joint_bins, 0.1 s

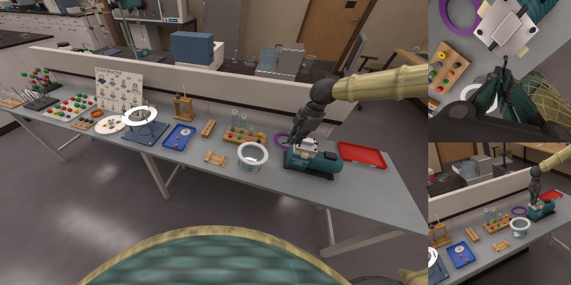R joints 149 51 19 119 -63 -58 -59, 618 -359 208, 0 6 -100, -99 -13 -1, 4. Torso joints 625. Base. Head 0 46. Camera 131 0 695, 70 0 -72, 0 -100 0

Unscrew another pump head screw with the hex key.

127 134 131 129 125 121 89 0 128 128 128 128 128 128
